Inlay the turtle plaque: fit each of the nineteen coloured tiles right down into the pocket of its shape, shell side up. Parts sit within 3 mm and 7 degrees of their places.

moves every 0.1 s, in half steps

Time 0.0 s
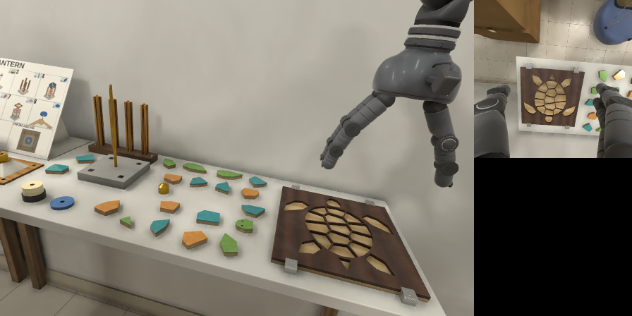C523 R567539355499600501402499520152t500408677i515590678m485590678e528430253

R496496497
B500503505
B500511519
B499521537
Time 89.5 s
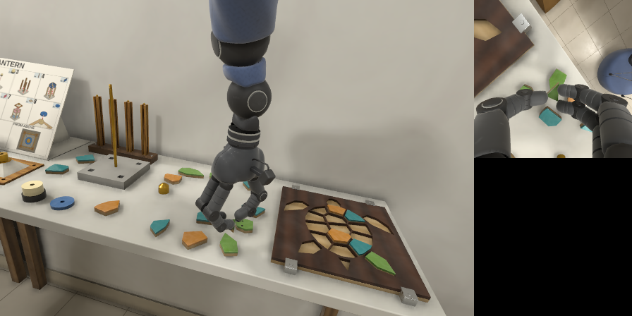C523 R511587372499600501417499444014t500480659i515517660m485517661e498428286

R623496478499530498500
R623496478499530498500
R622498481501528497500
R622498481501526497500
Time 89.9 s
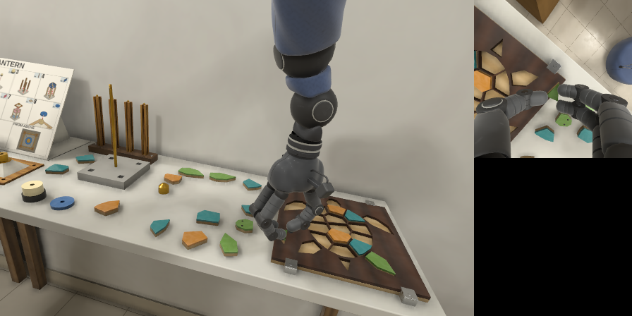C523 R538587367499600501407499463014t500480659i515517660m485517661e500432285

R620498481499524498500
R616500481499524498500
R597506484500518496500
R575514485500514496500
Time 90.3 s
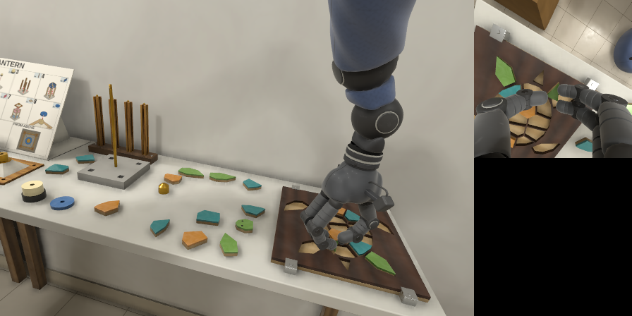C523 R563588364499600501402499479014t500480659i515517660m485517661e503439288

R544520490501508497500
R518522496
R504512498499502498500
hold
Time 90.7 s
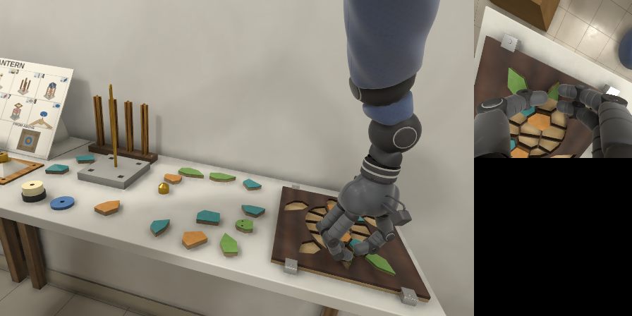C523 R570592363499600501401499483014t500480659i515517660m485517661e506444290

hold
hold
R497502499502498499500
R496506500
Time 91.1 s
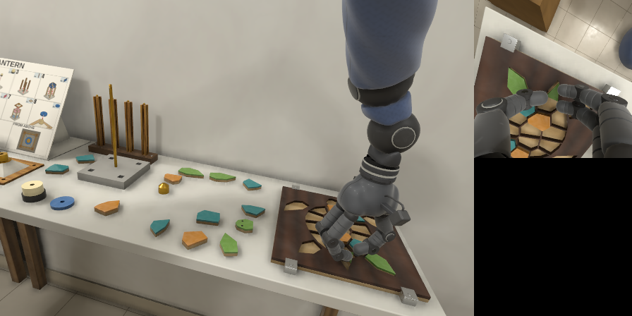C523 R570593363500600501401500483014t500480659i515517660m485517661e506444289

R497510499502498499500
R497510499
R496510497
R498508496
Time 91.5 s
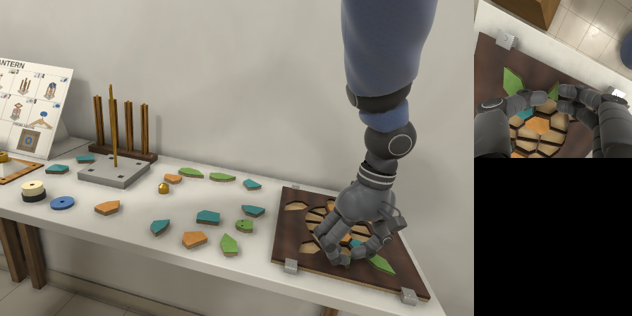C523 R569595363500600501402500482014t500480659i515516660m485517661e507445289

hold
R499500498
hold
hold
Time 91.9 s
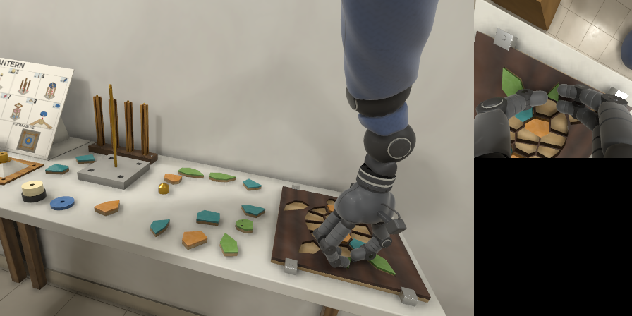C523 R569596363500600501402500482014t500480659i515516660m485517661e507446290

Rt500503499i500498500m500497499
Rt500501500i500499500m500499500
Rt500499500i500501500m500501500
Rt500497500i500502500m500502500
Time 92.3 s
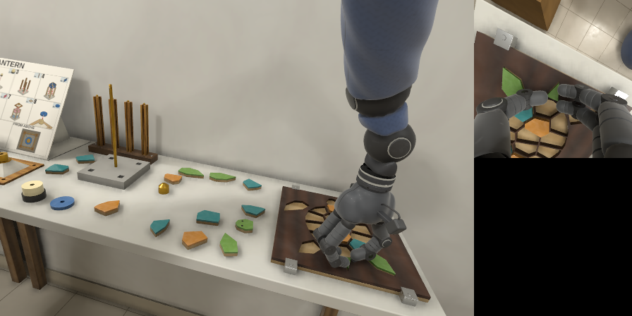C523 R569596363500600501402500482014t500480659i515516660m485517661e507446290

Rt500496500i500504500m500504500
Rt500498500i500504500m500504500
hold
hold
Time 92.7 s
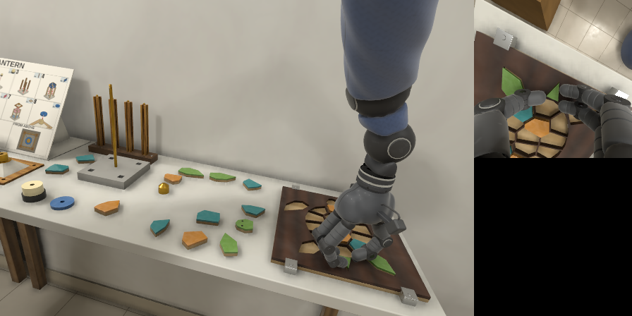C523 R569597363500600501402500482021t500477659i515521660m485521661e507446290

hold
hold
R496482497t500493500i500507500m500507500
R493468499500502500500t500490500i500511500m500511499
R472454502500506500500
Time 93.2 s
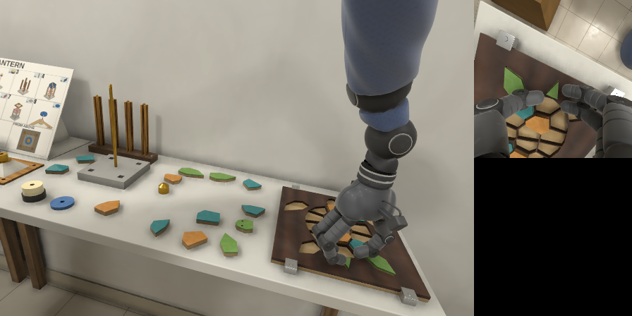C523 R569594363500600501401500483032t500472659i515526660m485526661e506444289

R446454508500510500500
R416464514500514500500m500502500
R392478520500518500500
R380492523498520501500
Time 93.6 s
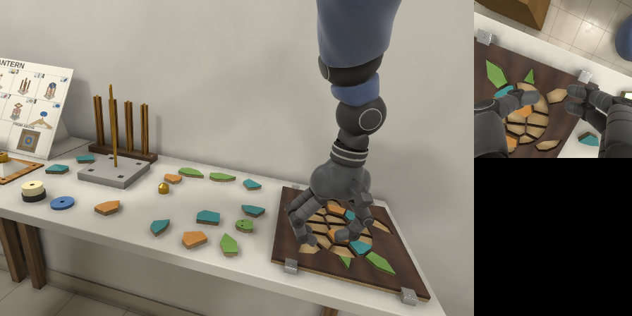C523 R556587366501600501400501491042t500467659i515532660m485532660e503438284

R375496523498522501500
R375498523499524503500
R374496524501526502500e506510499
R374498524501526502500
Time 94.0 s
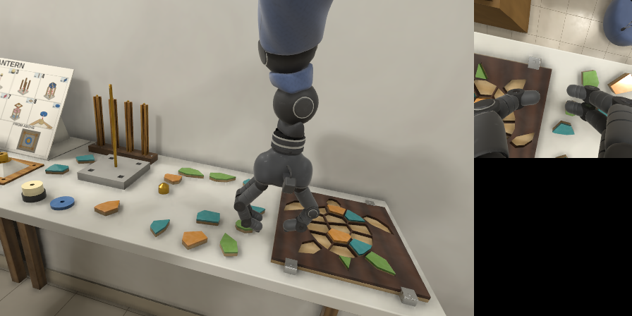C523 R526587372501600501401501511042t500467659i515532660m485532660e503437281

R374498524501526502500
R374498524499528503500
R374498524499528503500
R374498524499526503500
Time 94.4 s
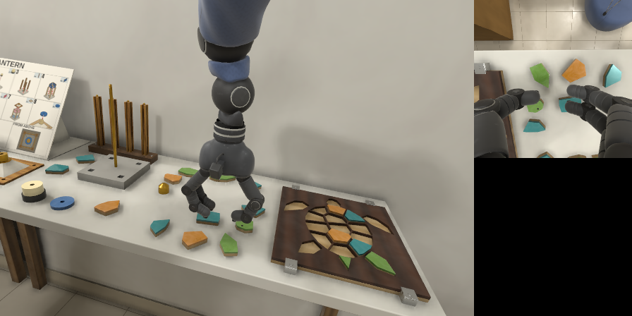C523 R502587377501600500404501529042t500467659i515532660m485532660e505442284

R374496524501526502500
R374496524501526502500e517546543
R375498523501526502500
R387498520499522503500
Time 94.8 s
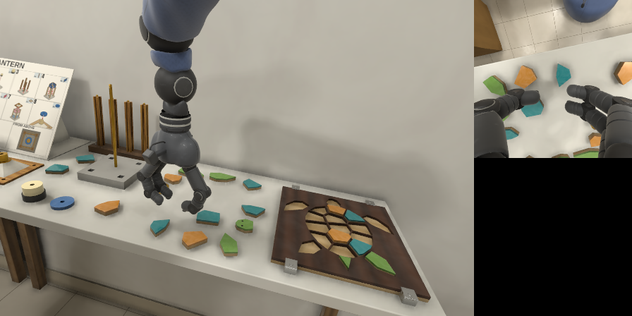C523 R476586382501600501412501547042t500467659i515532660m485532660e509451292

R400498518499520503500
R414498515501516502500e511556550
R430500512501512502500e508550543
R444498509500508500500e510554535
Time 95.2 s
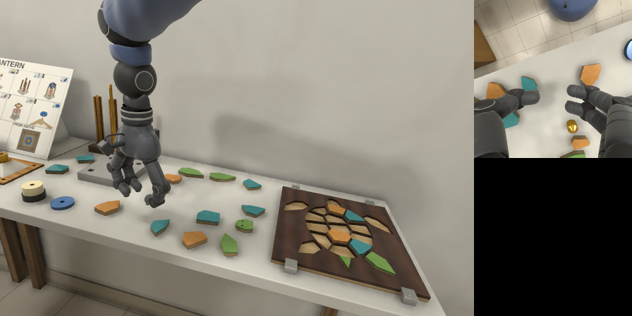C523 R454587386500600500420500560042t500467659i515532660m485532660e512463303

R451498508500508500500
R453498508501508502500
R451500508501508502500e480462541
R446504508501508502500e462428554
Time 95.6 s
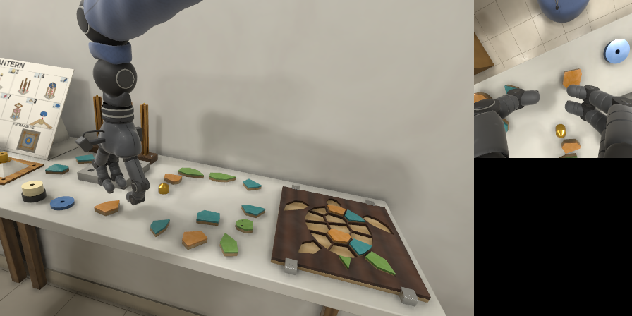C523 R444587388500600500423500564042t500467659i515532660m485532660e510462312

R443508510500508500500e454420565
R453514508501506502500e465452551
R469518504501506502500
R487514500
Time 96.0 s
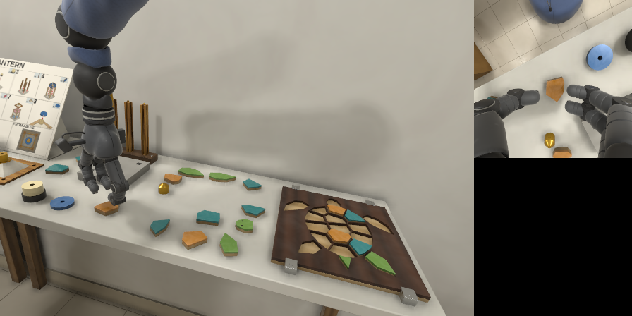C523 R434591390501600500427501568042t500467659i515532660m485532660e501449326

R496504500
R497498499501500502500
hold
hold
